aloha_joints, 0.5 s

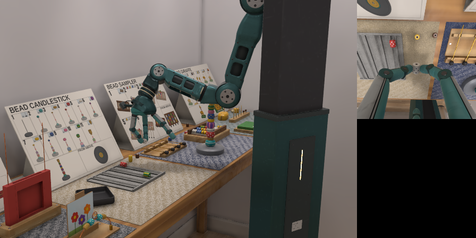R joints -48 8 104 27 -84 143, 291 318 102, -6 -3 -100, 1 -100 3, 83, tips 0 -18 153, 14 8 153, -100 58 134. Torso joints 769. Base. Camera -1174 1095 560, 83 -52 -23, -53 -85 1
[-0.846, 0.140, 1.815, 0.466, -1.460, 2.500, 0.56, 0.000, -0.018, 0.153, 0.014, 0.008, 0.153, -0.100, 0.058, 0.134, 0.769, 0.000, 0.000, 0.000]

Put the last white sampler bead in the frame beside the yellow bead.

[-0.534, 0.295, 1.715, 0.590, -1.649, 2.286, 0.47, 0.000, -0.015, 0.152, 0.009, 0.006, 0.151, -0.100, 0.058, 0.133, 0.769, 0.000, 0.000, 0.000]
